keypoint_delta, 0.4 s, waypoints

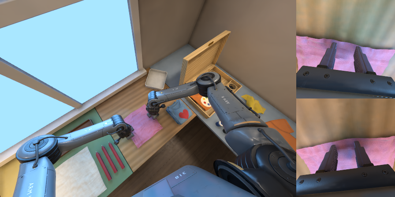R 35 818 197, 0 100 0, 61 0 -79, 42. L -143 818 58, 0 100 0, -61 0 79, 43. Base. Head -25 67. Camera 845, 0 92 40, 100 0 0

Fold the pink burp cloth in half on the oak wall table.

R500513500500499501500500501 L500513499501500501501500501 B500500500
